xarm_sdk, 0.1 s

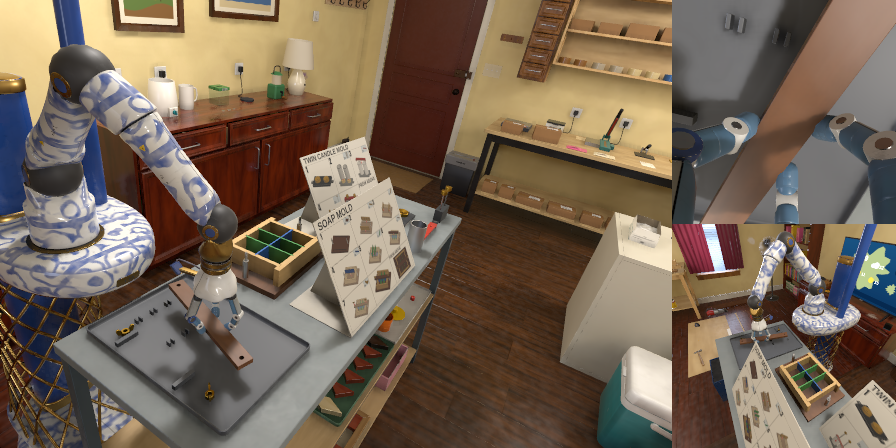R 488 60 909, -5 1 -100, 25 97 -1, 42, tips 0 -29 148, 23 17 148, -24 17 147. Base. Camera 998 -430 1549, -40 79 -47, 85 51 13
arm.set_servo_cartesian([487.8, 59.5, 909.1, -179.6, -2.8, 165.7])
arm.set_gripper_position(251)
arm.move_thumb(0.0, -28.7, 148.4)
arm.move_index(23.3, 17.1, 148.1)
arm.move_middle(-24.0, 17.0, 147.5)
base.move(0.0, 0.0, 0.0)

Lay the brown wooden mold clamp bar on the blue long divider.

arm.set_servo_cartesian([473.6, 105.6, 942.4, -179.0, -2.7, 155.1])
arm.set_gripper_position(161)
arm.move_thumb(0.0, -1.3, 135.9)
arm.move_index(15.8, -1.2, 142.2)
arm.move_middle(-15.3, -2.9, 140.6)
base.move(0.2, -0.1, 0.0)
